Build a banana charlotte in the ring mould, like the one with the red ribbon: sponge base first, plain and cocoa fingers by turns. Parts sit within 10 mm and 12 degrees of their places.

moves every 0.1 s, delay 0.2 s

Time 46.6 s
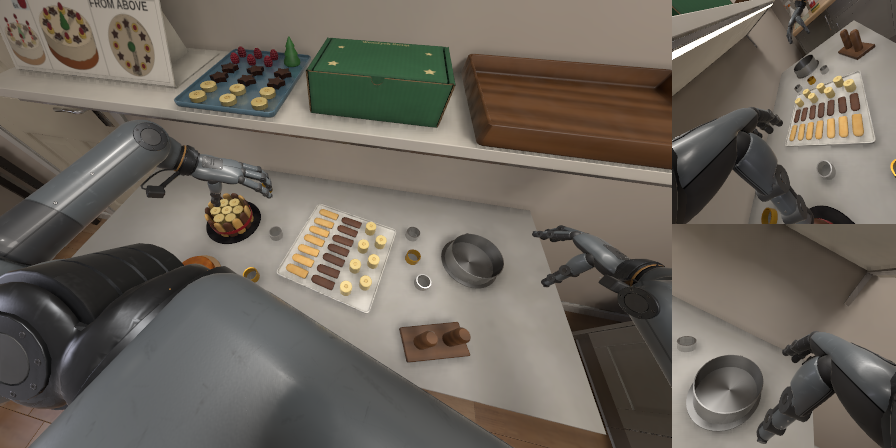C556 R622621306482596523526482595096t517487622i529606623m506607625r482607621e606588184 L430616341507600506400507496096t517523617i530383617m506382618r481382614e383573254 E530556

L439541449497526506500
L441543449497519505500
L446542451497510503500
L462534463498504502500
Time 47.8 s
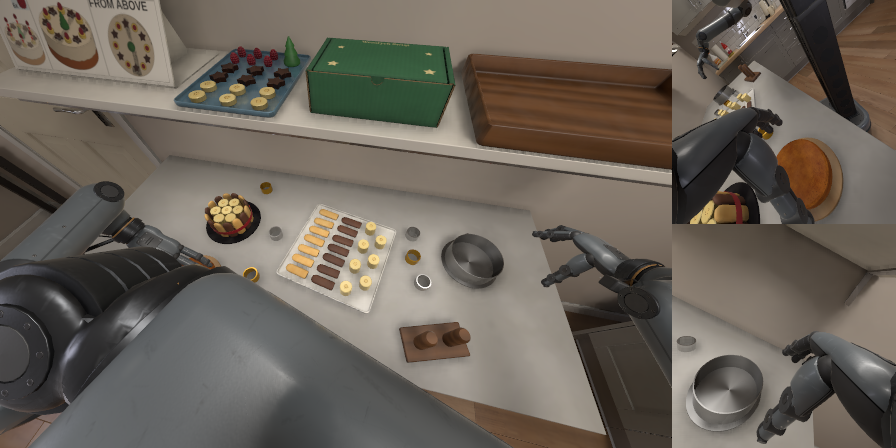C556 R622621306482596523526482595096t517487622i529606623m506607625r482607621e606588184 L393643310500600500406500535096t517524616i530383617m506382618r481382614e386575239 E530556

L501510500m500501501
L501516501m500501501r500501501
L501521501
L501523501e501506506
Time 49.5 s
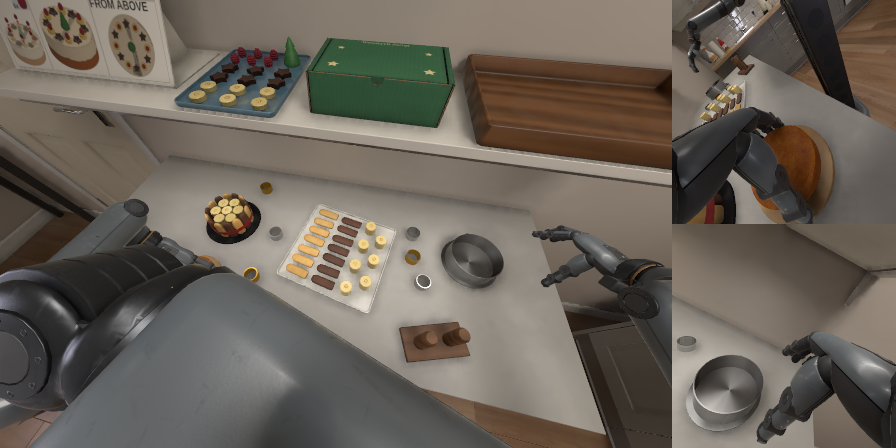C556 R622621306482596523526482595096t517487622i529606623m506607625r482607621e606588184 L393658311500600500406500535096t517518619i529390622m506390623r482390619e388580242 E530556

Lt500499500m500506500r501505501
Lt500497501i500502501m500500501r500504500
Lt500494502i500504502m500501501r500503500
Lt500490503i500506502m500503500
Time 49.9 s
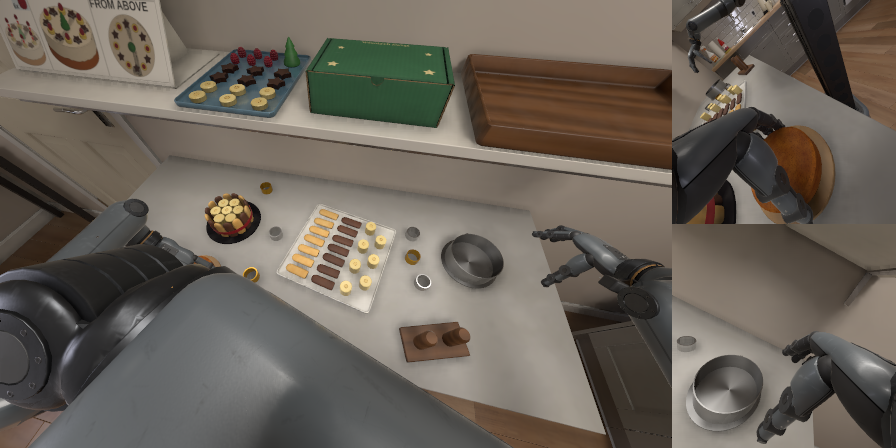C556 R621621306482596523526482595096t517487622i529606623m506607625r482607621e606588184 L393658311500600500406500535096t517519619i529392622m506394624r482396621e388580242 E530556

Li500507502m500504500
Lt499493502m500505501r500502501
Li500506502r500503501
Lr500503501
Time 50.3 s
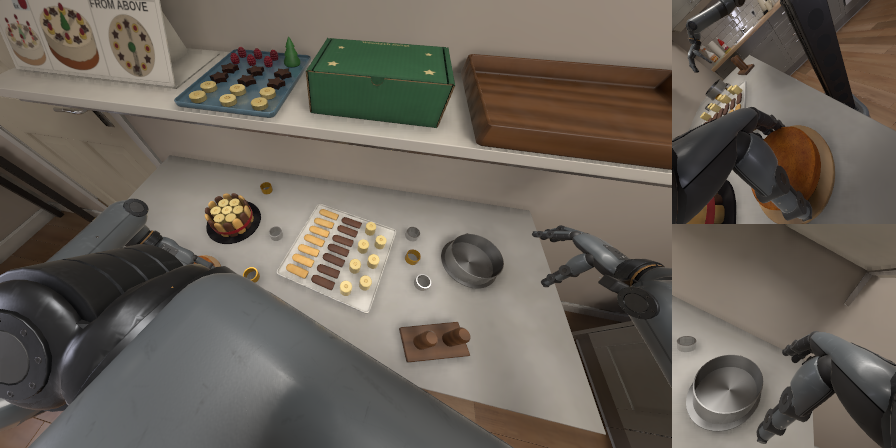C556 R621621306482596523526482595096t517487622i529606623m506607625r482607621e606588184 L393658311500600500406500535096t517514621i529395623m506394625r483398621e388580242 E530556

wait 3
Lt500493502i500507502m500506500
L500500500
L500499500i500506502r500499500
hold
L500499500t500490503i500506502m500510500
Lt500487504i499511501
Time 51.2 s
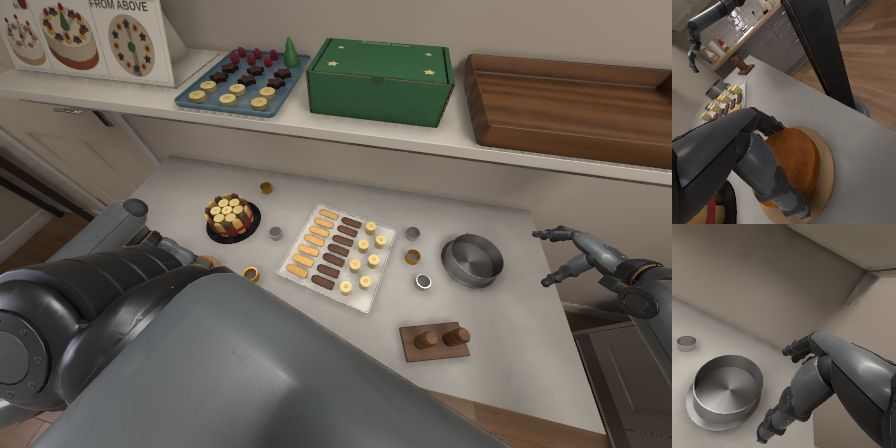C556 R622621306482596523526482595096t517487622i529606623m506607625r482607621e606588184 L393658311500600500406500535096t517512622i529397625m506397625r483400622e388580242 E530556

L500498500
hold
L500499500i500504500
hold
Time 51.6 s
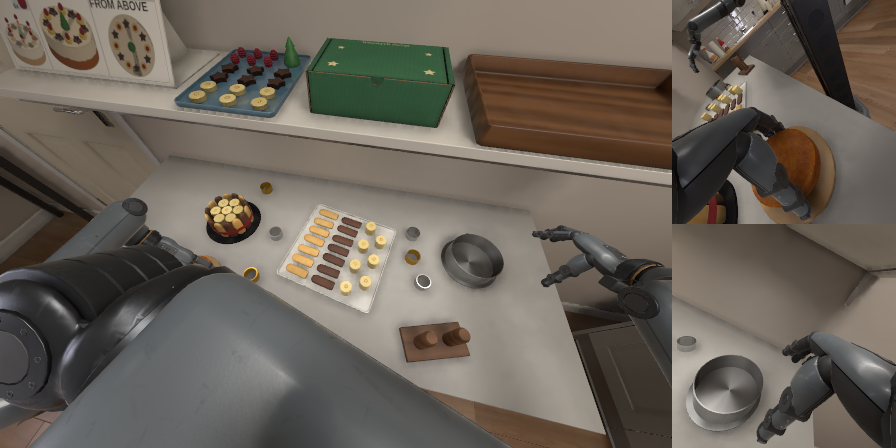C556 R622621306482596523526482595096t517487622i529606623m506607625r482607621e606588184 L393657311500600500406500535093t516511622i528403625m506400625r483399622e388579242 E530556

L500499500
L500499500
hold
hold
L500497500t500491502i500505501
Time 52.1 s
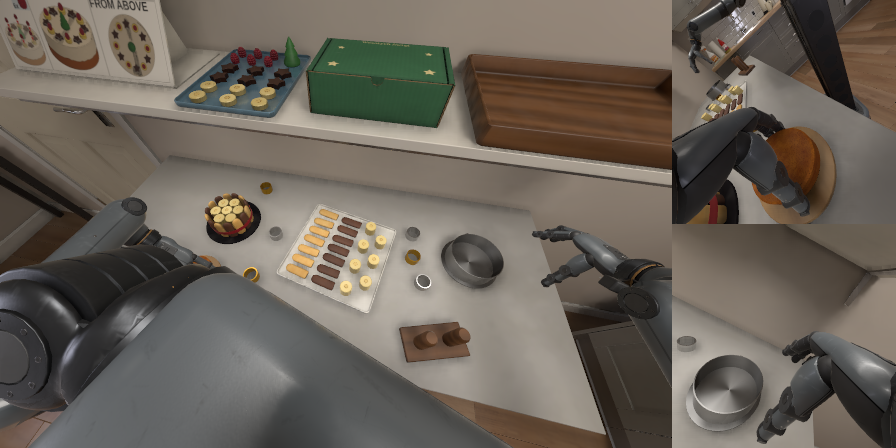C556 R622621306482596523526482595096t517487622i529606623m506607625r482607621e606588184 L393657311500600500406500535091t516509623i528403624m506401625r483399622e387579242 E530556

L500495500
L500491500
L500485500
L500477500
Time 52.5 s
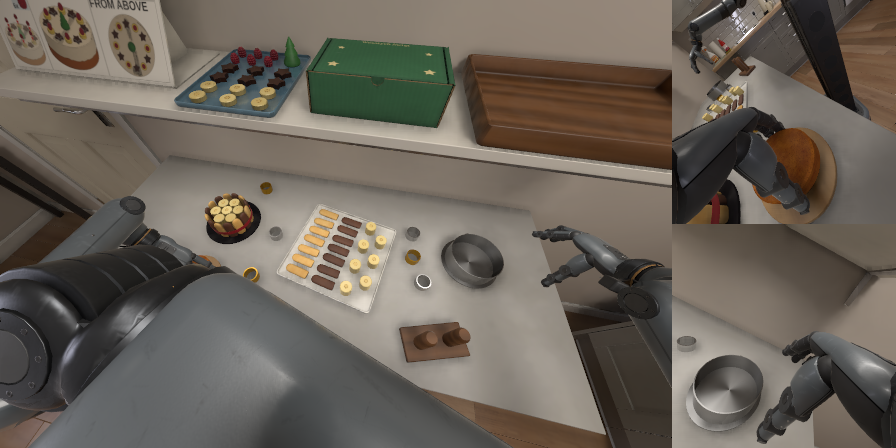C556 R622621306482596523526482595096t517487622i529606623m506607625r482607621e606588184 L393655311500600500406500535090t516509623i528403625m506401625r483399622e387579241 E530556

L502473500
L508479503
L518488507t500491502i501504501
L530493513i501503501
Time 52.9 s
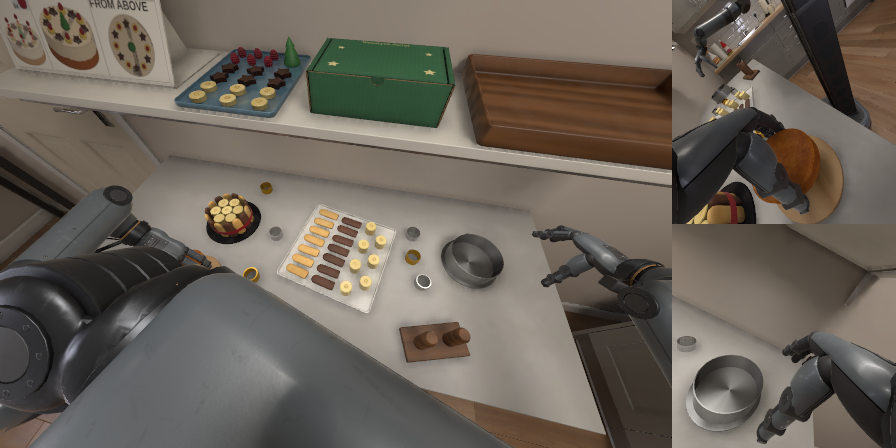C556 R622621306482596523526482595096t517487622i529606623m506607625r482607621e606588184 L395645311500600500406500535089t516508623i528404625m506402625r483399622e386575240 E530556

L540494517i501504501
L545495517i501504501
L547496516i501504501e498505515
L547496515i501504501
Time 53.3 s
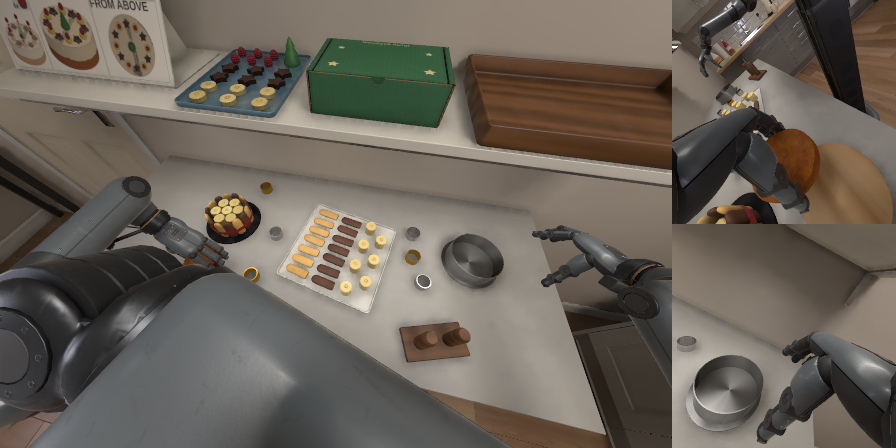C556 R622621305482596523526482595096t517487622i529606623m506607625r482607621e606588184 L413642318499600500406499535089t516508623i528404625m506402625r483399622e386578243 E530556

L547496514i501504500
L547496514i501504500
L547496513i501503500
L548496512i501503501
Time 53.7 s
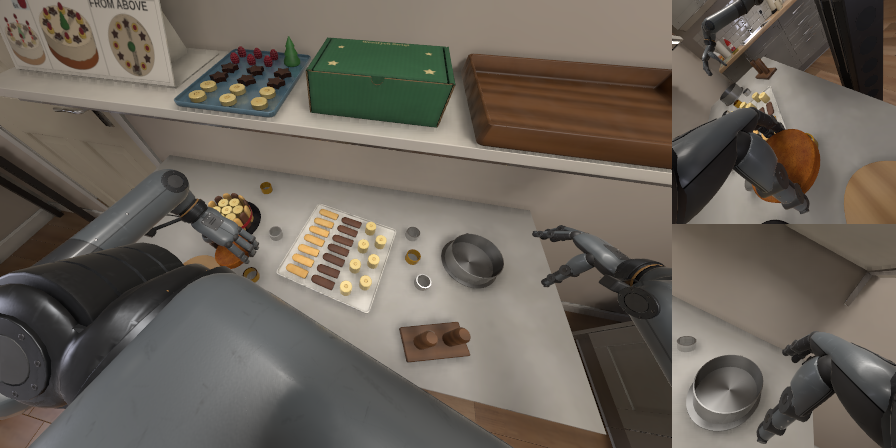C556 R622621306482596523526482595096t517487622i529606623m506607625r482607621e606588184 L432641324499600500406499535088t516508623i528404625m506402625r483399622e386581252 E530556

L548497511i501503501
L547497510t500490502i501505500m499507500
L548497509i501505500
L548497508i501504500
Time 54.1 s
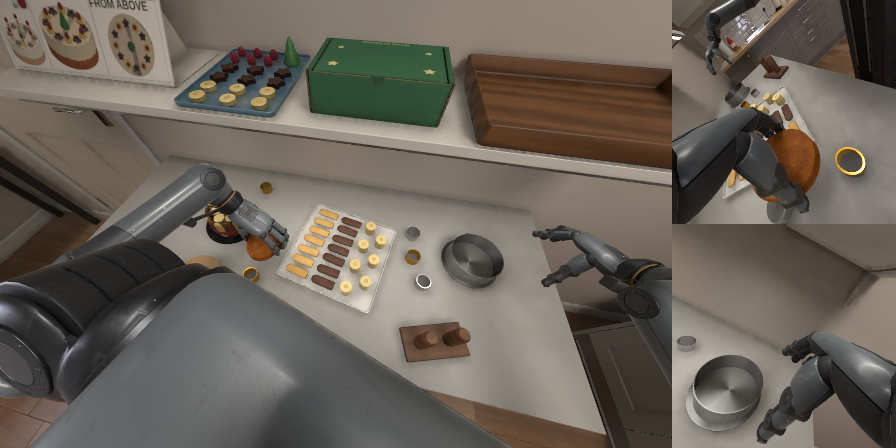C556 R622621306482596523526482595096t517487622i529606623m506607625r482607621e606588184 L455639329499600500406499535088t516508623i528404625m506402625r483399622e388585264 E530556

L549498508i501504501
L549498507i501504501
L548498506i501505501
L548498505i501504501
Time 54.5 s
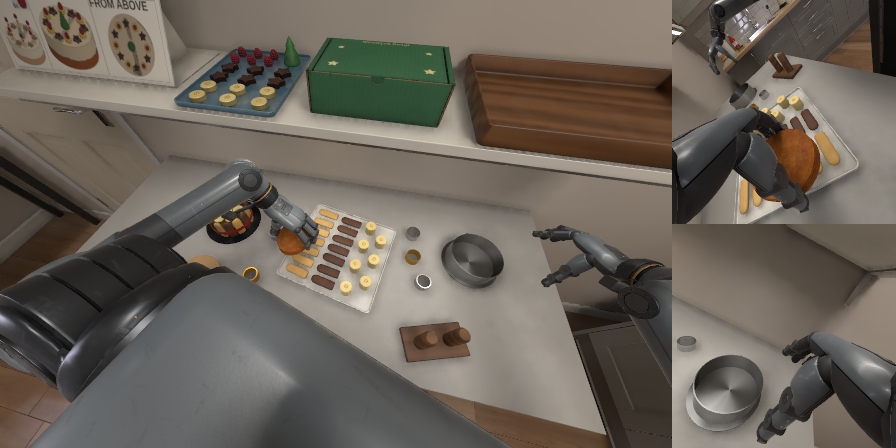C556 R622621306482596523526482595096t517487622i529606623m506607625r482607621e606588184 L476638332499600500406499535087t516507623i528404625m506402625r483399622e393590278 E530556

L549499504i501504501
L548499503500498499500i502504501
L549499503500496499500i502504500
L549499502500494499500i502504500
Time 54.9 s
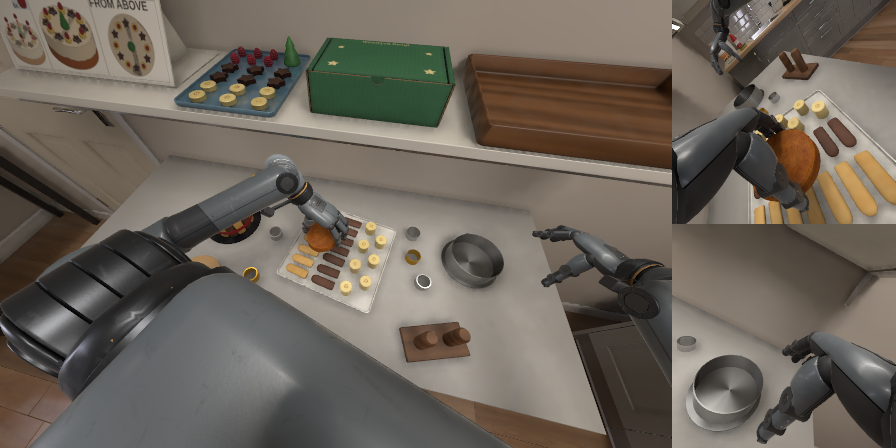C556 R622621305482596523526482595096t517487622i529606623m506607625r482607621e606588184 L495638333499600500406499534087t516507623i528405625m506402625r483399622e403596292 E530556

L549500500501493499500i502504500e533518515
L549500499501493499500i502504501e535518512
L550500499500493499500i502504501m499507501
L550501498500493499500i502504501m499507501
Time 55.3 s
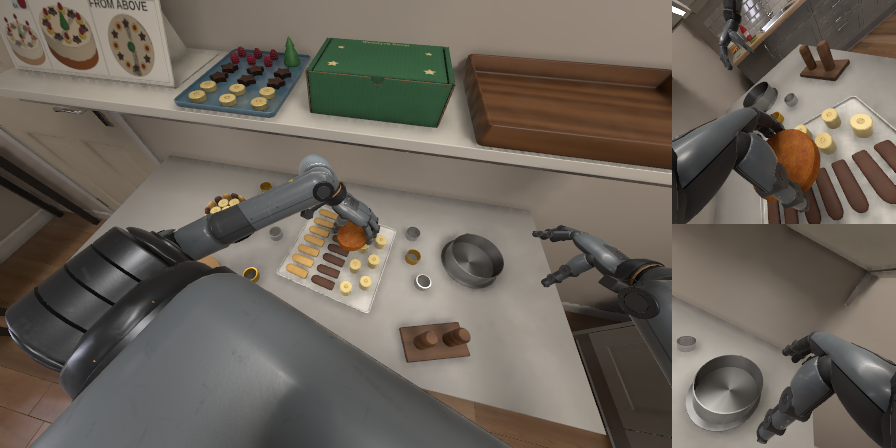C556 R622621306482596523526482595096t517487622i529606623m506607625r482607621e606588184 L519638333499600500403499523087t516507624i528405625m506402625r483399622e417603300 E530556

L550501497500493499500i502504500m499507500
L550501496501493499500i502504501m499507500
L550502495501493499500i502504501m499507500
L550502495500493499500i502504501m499506500
